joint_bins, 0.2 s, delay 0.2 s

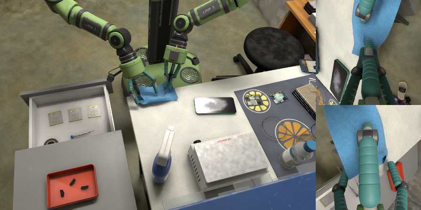R joints 53 74 -69 123 45 -46 -48, 518 -252 266, 66 24 -71, 67 24 70, 86. L joints 105 -5 -120 101 45 -53 72, 498 -155 284, 62 -36 -70, -74 -57 -36, 6. Torso joints 561. Camera 1010 -369 1051, -48 17 -86, 25 97 5

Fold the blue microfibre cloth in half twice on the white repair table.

130 133 130 135 131 125 129 153 128 129 128 129 127 128 128 0 128
